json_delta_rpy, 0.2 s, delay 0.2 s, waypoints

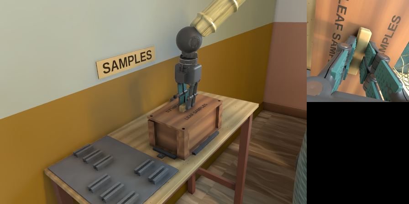R 605 -122 146, 6 -2 -100, -100 -5 -6, 18. Camera 125 539 507, 65 -65 -40, -73 -68 -6

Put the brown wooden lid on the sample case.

{"arm": {"position": {"x": 1.0, "y": -2.0, "z": -1.8}, "rotation": {"roll": 1.1, "pitch": -0.2, "yaw": 0.0}, "grip": 0.09}}
